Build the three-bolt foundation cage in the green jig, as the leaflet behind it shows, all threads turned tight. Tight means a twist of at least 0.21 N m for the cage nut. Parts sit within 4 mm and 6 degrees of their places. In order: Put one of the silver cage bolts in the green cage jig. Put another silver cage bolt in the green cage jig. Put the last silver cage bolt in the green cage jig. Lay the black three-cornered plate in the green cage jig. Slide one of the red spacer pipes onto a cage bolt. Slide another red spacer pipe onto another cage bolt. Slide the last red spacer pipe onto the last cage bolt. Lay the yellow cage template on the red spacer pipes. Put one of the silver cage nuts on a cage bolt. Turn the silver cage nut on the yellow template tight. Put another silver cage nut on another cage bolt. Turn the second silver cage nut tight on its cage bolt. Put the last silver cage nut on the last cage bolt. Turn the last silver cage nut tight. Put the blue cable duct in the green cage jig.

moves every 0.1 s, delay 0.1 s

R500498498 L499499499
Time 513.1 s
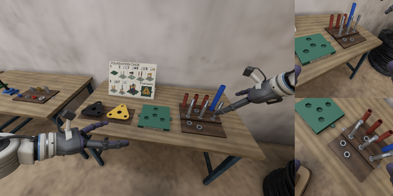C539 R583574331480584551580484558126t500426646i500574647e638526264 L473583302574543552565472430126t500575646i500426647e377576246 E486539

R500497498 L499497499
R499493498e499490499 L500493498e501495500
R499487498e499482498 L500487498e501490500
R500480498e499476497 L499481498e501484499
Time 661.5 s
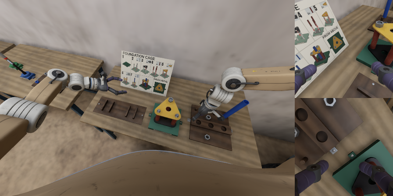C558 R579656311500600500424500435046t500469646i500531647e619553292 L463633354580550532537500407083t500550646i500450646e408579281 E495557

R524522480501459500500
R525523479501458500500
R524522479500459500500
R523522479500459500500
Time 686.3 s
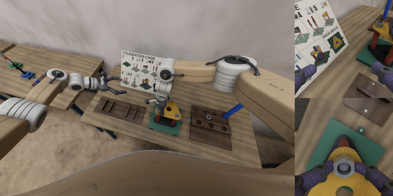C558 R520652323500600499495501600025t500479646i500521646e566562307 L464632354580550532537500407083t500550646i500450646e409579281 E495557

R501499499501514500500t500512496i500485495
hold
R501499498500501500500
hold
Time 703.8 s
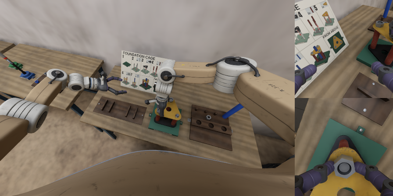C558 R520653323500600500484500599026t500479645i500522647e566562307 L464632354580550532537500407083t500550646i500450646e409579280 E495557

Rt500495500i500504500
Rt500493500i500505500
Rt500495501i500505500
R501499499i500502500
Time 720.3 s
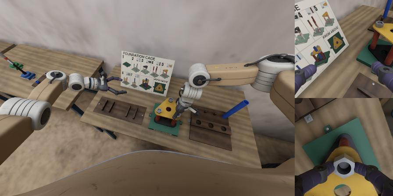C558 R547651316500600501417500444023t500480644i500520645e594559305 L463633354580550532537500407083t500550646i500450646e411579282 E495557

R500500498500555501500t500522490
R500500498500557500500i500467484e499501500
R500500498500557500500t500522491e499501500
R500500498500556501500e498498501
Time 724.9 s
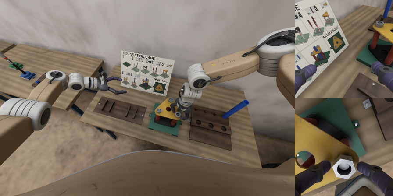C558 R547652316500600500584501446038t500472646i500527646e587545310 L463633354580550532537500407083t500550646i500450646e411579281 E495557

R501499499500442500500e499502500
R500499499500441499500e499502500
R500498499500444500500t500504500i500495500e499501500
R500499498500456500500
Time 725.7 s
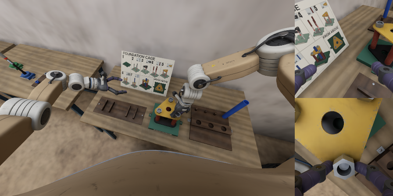C558 R547652316500600501592500540028t500478646i500522646e587546310 L463633354580550532537500407083t500550646i500450646e411579281 E495557

R500499499500549501500t500523490i500466483
R500499498500557501500t500520491i500469485
R500498498500559500500t500520492i500470486
R500498498500559500500t500518493i500472488
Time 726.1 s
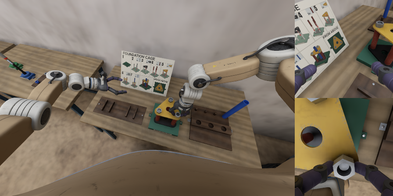C558 R547652315500600501594501466024t500480645i500520646e590550308 L463633354580550532537500407083t500550646i500450646e411579281 E495557

R500498498500558500500
R500498498500558500500t500517494i500473489
R500499499500559501500i500474489
R499499499500559501500t500517494i500475490e502507498
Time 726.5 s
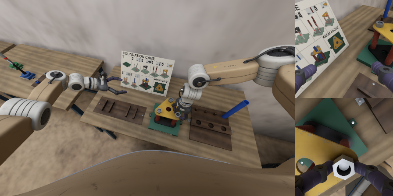C558 R547652315500600501538501408024t500479645i500520646e592555306 L463633354580550532537500407083t500550646i500450646e411579281 E495557

R499499499500559500500t500516494i500476490
R499499499500558500500t500515494i500477491
R499499499500558501500t500514495i500478492
R500499499500558501500i500479492e501507497
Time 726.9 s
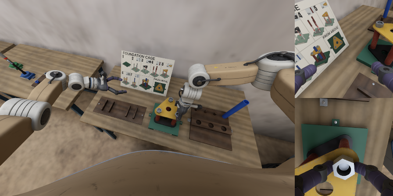C558 R547652316500600501457501410025t500479645i500520646e593558305 L463632354580550532537500407083t500550646i500450646e411579281 E495557

R500499499500558500500e498501500
R499499499499559500500t500513495i500480492
R499499499500559501500e498499501
R500499499500558501500
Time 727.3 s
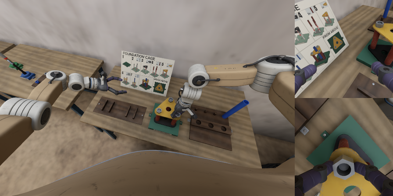C558 R547652316500600500404500472025t500479645i500520646e593559305 L463633354580550532537500407083t500550646i500450646e411579282 E495557

R500499499500558501500e498499501
R500499499500559500500e498499501
R500499499500559500500t500514495i500479492e498500501
R500499499500560501500e499499501
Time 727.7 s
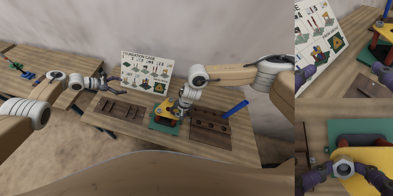C558 R547652316500600501415500553025t500479645i500520646e593559305 L463632354580550532537500407083t500550646i500450646e411579282 E495557

R500499499500558501500
R500499499500558501500
R500499499500556500500
R500499499500544500500
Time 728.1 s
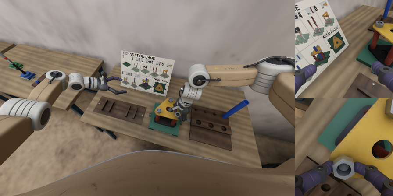C558 R547652316500600500480500598025t500479645i500520646e594561304 L463632354580550532537500407083t500550646i500450646e411579281 E495557

R500499499500529500500
R500499499500515500500
hold
hold
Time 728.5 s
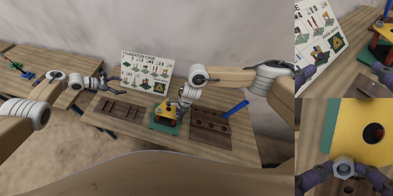C558 R547652316500600500508500600025t500479645i500520646e594563304 L463632354580550532537500407083t500550646i500450646e411579281 E495557

hold
R500498498501492500500t500507498i500489497e499495502
R500498498501482500500t500499500i500499500
R500498498500466500500t500498500i500502500
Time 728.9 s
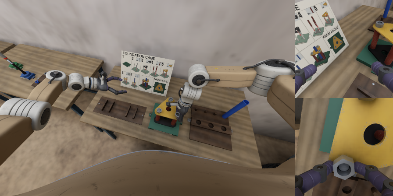C558 R547652316500600501496499600026t500478646i500521646e594561304 L463632354580550532537500407083t500550646i500450646e411579281 E495557

R500498498500453500500t500496500i500504500
R501498498500446500500t500496500i500504500
R501498499500444499500t500497500e496489505
R501498499500444499500t500499500
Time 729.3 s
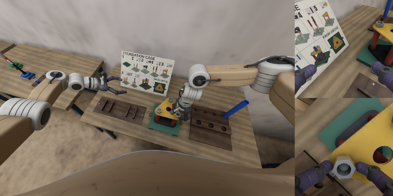C558 R547652315500600501432499573035t500474646i500526647e593558305 L463632354580550532537500407083t500550646i500450646e411579281 E495557

R500498499500444500500
R500499499500445500500t500499500i500501500
R500499498500445500500e495490504
R500498498500444500500i500501500
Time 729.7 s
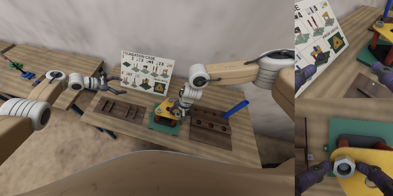C558 R547652315500600500400500502037t500473646i500526647e592555307 L463632354580550532537500407083t500550646i500450646e411579281 E495557

R500498499500444500500i500501500
R500499499500444499500
R500499499501445499500i500501500e492490504
R500498499501445500500
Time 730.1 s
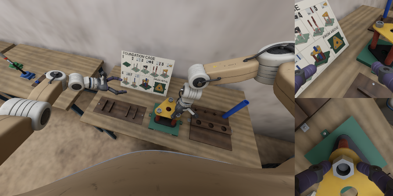C558 R547652315500600501429500430038t500473646i500527647e590551308 L463632354580550532537500407083t500550646i500450646e411579281 E495557

R501498499500445500500t500499500
R501499499500444500500e491488504
R500499499500445499500
R500498498500445499500e497498501
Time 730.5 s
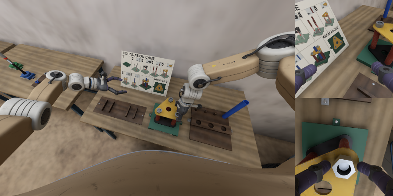C558 R547652316500600501500501400039t500472646i500527647e587546310 L463632354580550532537500407083t500550646i500450646e411579281 E495557

R501498498500445500500
R501499498500445500500e500502500
R500499499500445500500
R500499499500444500500e499501500
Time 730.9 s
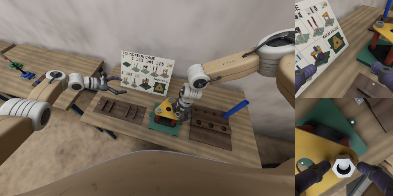C558 R547651315500600500563500423039t500472646i500527647e588546310 L463632354580550532537500407083t500550646i500450646e411579281 E495557

R500498499501444500500
R501499499501445500500e502503499
R501499499500444500500
R501499499500445500500e499501500
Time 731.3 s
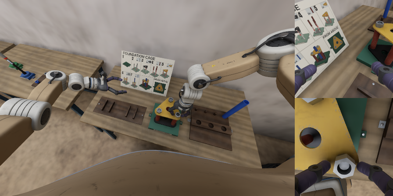C558 R547652315500600500600500501039t500472646i500527647e588546309 L463632354580550532537500407083t500550646i500450646e411579281 E495557

R500498499501446500500t500504500i500495500e499501500
R500499498500457500500
R501499498500472499500t500504500i500495500
R500499499500493500500t500504500i500496500
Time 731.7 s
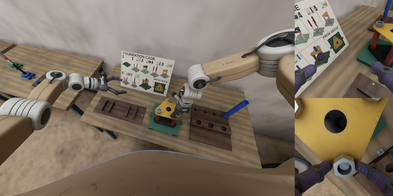C558 R547652315500600500582500558031t500476646i500523647e587546310 L463633354580550532537500407083t500550646i500450646e411579282 E495557

R500498499500512500500t500499500i500499500
R500499499500533500500t500506498i500489496
R500499498500547500500t500514495i500477491
R500499498500555501500t500522491i500466484
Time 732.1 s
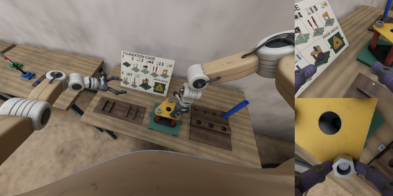C558 R547652315500600500597500524026t500478645i500521646e588548309 L463633354580550532537500407083t500550646i500450646e411579281 E495557

R500499498500556501500t500522491i500466483
R500498498500555500500i500467484
R500498499500556500500t500521492i500469486
R499499499500556500500t500519493i500471487e501508498
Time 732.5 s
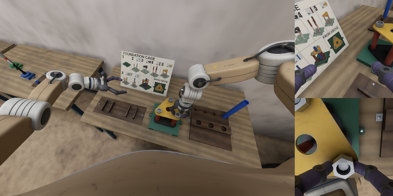C558 R547652315500600500585500447024t500479645i500520646e591553307 L463633354580550532537500407083t500550646i500450646e411579281 E495557

R500499499500556500500i500472488
R500499498500555500500t500517493i500473488
R500499499500555500500t500517494i500474489
R500499499500556500500t500516494i500475490
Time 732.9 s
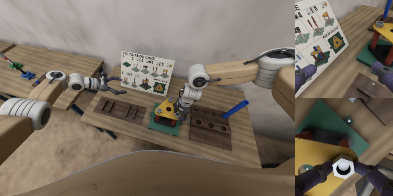C558 R547652315500600500522500402025t500479645i500520646e593556306 L463633354580550532537500407083t500550646i500450646e411579282 E495557

R500499499500556500500i500476490
R500499499500556500500t500515494
R500499499500556500500e500504499
R500499498500556500500t500515495i500477491e499499501
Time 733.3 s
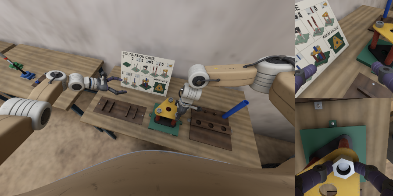C558 R547652315500600500453500411025t500479645i500520646e593559305 L463633354580550532537500407083t500550646i500450646e411579282 E495557

R500499498500555500500
R500499499500555500500e498498501
R501499499500556501500
R501499498500555501500e500500500
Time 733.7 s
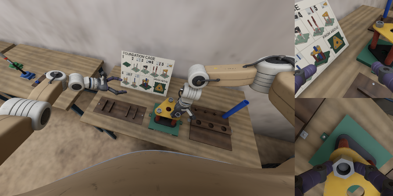C558 R547652315500600501402500480025t500478645i500520646e594560305 L463633354580550532537500407083t500550646i500450646e411579282 E495557

R501499498500555500500e498497502
R500499498500555500500t500514495i500479492
R500499498500556500500t500513495e499499501
R500499498500557501500i500480492
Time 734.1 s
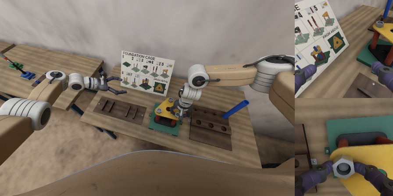C558 R547652315500600501417500556025t500479645i500520646e593559305 L463632354580550532537500407083t500550646i500450646e411579281 E495557

R500499498500556501500
R500499498500555501500e502506497
R500499498500552500500
R500499499500542500500i500478491
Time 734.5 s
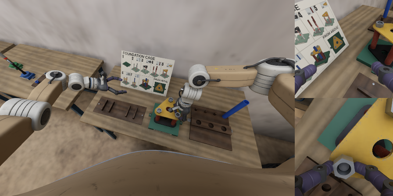C558 R547652315500600501481499598025t500479645i500521646e594561304 L463632354580550532537500407083t500550646i500450646e411579281 E495557

R500499498500528500500
R500499498500515500500
hold
hold
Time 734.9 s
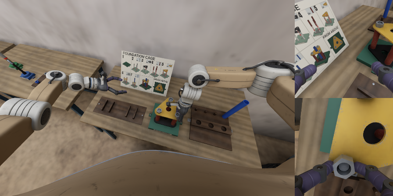C558 R547652315500600500507500600025t500479645i500521646e594563303 L463632354580550532537500407083t500550646i500450646e411579281 E495557

R500499498500492500500t500510497i500483494
R500498498500482500500t500503499i500494498
R500498498500467500500t500499500i500501500
R500499499500453500500t500497500i500503500e497491504
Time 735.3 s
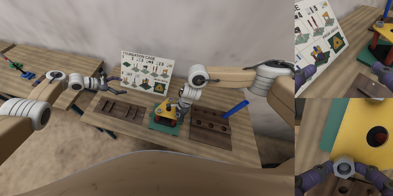C558 R547652315500600500483500599027t500479645i500522646e594562304 L463632354580550532537500407083t500550646i500450646e411579281 E495557

R500499499500445500500t500495500i500504500
R500498499500443500500
R500498499500444500500t500498500
R500498499500443500500
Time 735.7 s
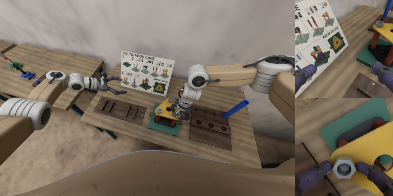C558 R547653315500600500418500557035t500474645i500526647e593559305 L463633354580550532537500407083t500550646i500450646e411579282 E495557

R500499499500444500500t500499500i500501500e495489505
R500499499500443500500t500499501
R500498499500445500500i500501500
R500498499501445500500t500499501i500501500
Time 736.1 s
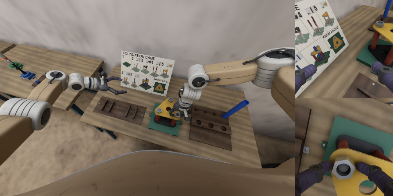C558 R547652315500600500402500480037t500473646i500527647e592554307 L463632354580550532537500407083t500550646i500450646e411579281 E495557

R501499498500444500500t500499500e494489504
R501499499500443500500
R500498499500444500500
R500498498500444500500
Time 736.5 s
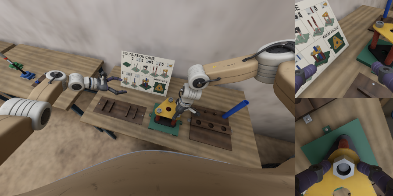C558 R547653315500600500446500416039t500472646i500527647e590550308 L463633354580550532537500407083t500550646i500450646e411579281 E495557

R500498499501444500500
R501499499501443500500e490489504
R500499499500444500500e495494502
R500499498500444499500
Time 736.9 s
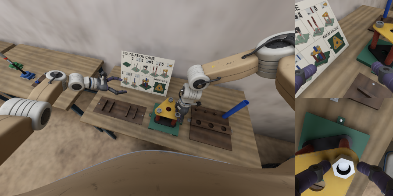C558 R547652315500600500514500401039t500472646i500527647e588547309 L463632354580550532537500407083t500550646i500450646e411579281 E495557

R501499498500445499500e499502500
R501498499501444500500
R501499499500444500500e502503499
R500498499500444500500
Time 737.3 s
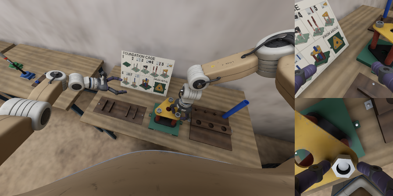C558 R547652315500600500586500449039t500472646i500527647e588547309 L463633354580550532537500407083t500550646i500450646e411579281 E495557

R500499498500444500500e499502500
R500499499500443500500
R501499499500445500500e500501500
R500498499501446500500t500505500i500495500
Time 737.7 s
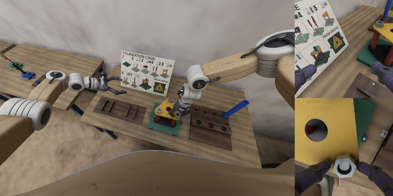C558 R547652315500600500596500527039t500472646i500527647e587546310 L463632354580550532537500407083t500550646i500450646e411579281 E495557

R500499498500458500500
R501498499500471500500t500505500i500495500
R501499499500493500500t500501500i500498500
R500499499500512500500t500507498i500489497
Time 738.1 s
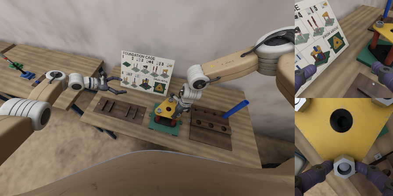C558 R547652315500600500578500563029t500477646i500523647e587545310 L463632354580550532537500407083t500550646i500450646e411579281 E495557

R500499499500533500500t500516494i500476491
R500499498500547500500t500521491i500470486
R500499498500554500500t500518493i500472488
R500498498500556500500i500474489
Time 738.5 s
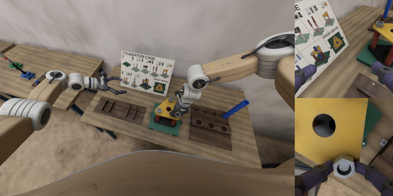C558 R547652315500600500600500509024t500480645i500521646e588549309 L463632354580550532537500407083t500550646i500450646e411579281 E495557

R500498498500556500500t500516494i500476490
R500499498501557500500t500515495
R500498498501556500500i500477491
R500498498500556500500i500478491
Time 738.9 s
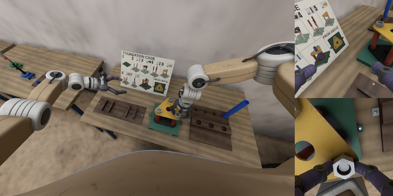C558 R547652315500600501575500434025t500479645i500520646e591553307 L463632354580550532537500407083t500550646i500450646e411579281 E495557

R500499499500556501500t500514495i500479492
R500499499500557501500i500480492
R500499498500555500500t500513495i500481493
R500499498500556500500
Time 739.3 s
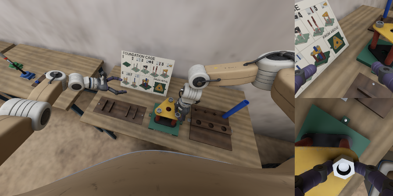C558 R547653315500600500506500400025t500479646i500520646e593558306 L463632354580550532537500407083t500550646i500450646e411579281 E495557

R500499499500557500500t500513496e500506498
R500499499500556500500e498501500
R500499498500556500500e498499501
R500499498500556500500i500482494
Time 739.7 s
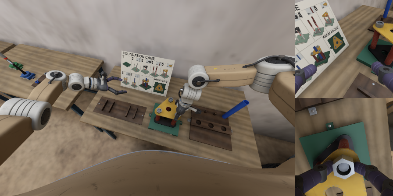C558 R547653315500600501432501427025t500479646i500520646e593559305 L463632354580550532537500407083t500550646i500450646e411579281 E495557

R500499498500556501500t500512496i500483494e499501500
R500499499500556501500
R500499499500557501500i500484494e499498501
R500499498500557500500
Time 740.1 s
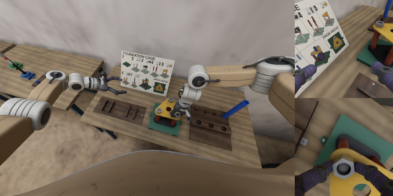C558 R547653315500600501400500498025t500479646i500520646e593560305 L463632354580550532537500407083t500550646i500450646e411579281 E495557

R500499498500556500500t500511496e498500501
R500499498500557501500e499498501
R500499499500556501500
R500499499500556501500t500512496i500483494e499501500
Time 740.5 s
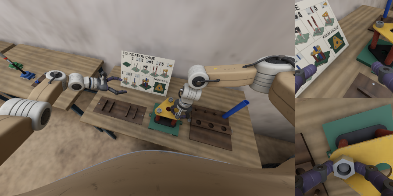C558 R547653315500600501423500564025t500479646i500521646e593560305 L463632354580550532537500407083t500550646i500450646e411579281 E495557

R500499498500556500500e499501500
R500499498500554500500i500482494
R500499498500543500500
R500499499500529500500
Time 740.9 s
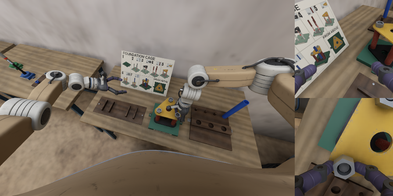C558 R547653315500600500495500600025t500479646i500521646e594562304 L463632354580550532537500407083t500550646i500450646e411579281 E495557

R500499499500515500500t500511496i500483494
hold
hold
R500499498500492500500t500508497i500488496e499495502
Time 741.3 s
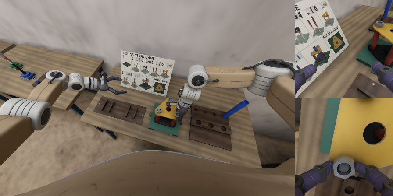C558 R547653315500600500508500600025t500479646i500521646e593562304 L463632354580550532537500407083t500550646i500450646e411579281 E495557

R500498498500482500500t500503499i500496499
R500498499500466500500t500499500i500501500
R500498499500453500500t500497500i500503500
R500499499501446500500t500495500i500505500
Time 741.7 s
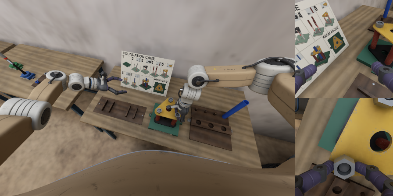C558 R547653315500600500465500594029t500477646i500523647e593560305 L463633354580550532537500407083t500550646i500450646e411579281 E495557

R500499498500444500500t500494500i500505500e497490504
R501498499500444500500t500495500
R500498499500444500500t500498500
R500499499500444500500
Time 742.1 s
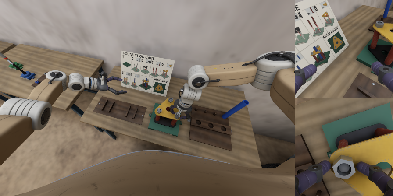C558 R547653316500600501409499541039t500471646i500527647e592556306 L463633354580550532537500407083t500550646i500450646e411579282 E495557

R500499498500444500500e493489505
R501498499500445500500
R501498499500444499500
R500499499500444499500
